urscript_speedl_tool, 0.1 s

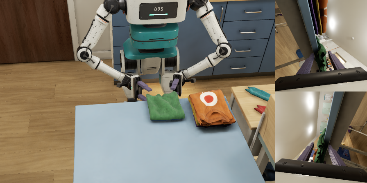R 84 1219 1354, 48 -28 -83, 4 96 -29, 63. L 212 1219 1369, -28 -27 -92, -4 -96 29, 63. Base. Camera 2037, 1 66 75, 100 -2 0

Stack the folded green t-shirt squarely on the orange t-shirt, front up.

speedl(in_tool([0.012, -0.025, 0.021, -0.21, -0.01, 0.06]), a=5) # right
rq_move(141) # right
speedl(in_tool([0.008, 0.027, 0.018, 0.20, 0.02, -0.11]), a=5) # left
rq_move(141) # left
set_base([0.000, 0.000, 0.00])
